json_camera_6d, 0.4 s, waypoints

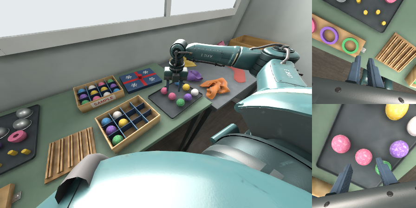R 96 -83 579, 1 67 74, 100 5 -6, 52. L -498 132 192, 0 67 74, 66 -56 50, 15. Base. Head -29 48. Camera 455, 0 -67 -74
{"right": {"position": [0.096, -0.083, 0.579], "rotation": [0.081, -0.741, 0.667, 0.997, 0.051, -0.063], "gripper": 0.052}, "left": {"position": [-0.498, 0.132, 0.192], "rotation": [-0.752, -0.487, 0.444, 0.659, -0.558, 0.504], "gripper": 0.015}, "base": [0.000, 0.000, 0.000], "head": [-0.514, 0.837]}

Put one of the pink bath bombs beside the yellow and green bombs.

{"right": {"position": [0.096, -0.056, 0.616], "rotation": [0.079, -0.744, 0.663, 0.997, 0.053, -0.059], "gripper": 0.052}, "left": {"position": [-0.498, 0.131, 0.193], "rotation": [-0.752, -0.488, 0.444, 0.659, -0.558, 0.504], "gripper": 0.015}, "base": [0.000, 0.000, 0.000], "head": [-0.512, 0.837]}
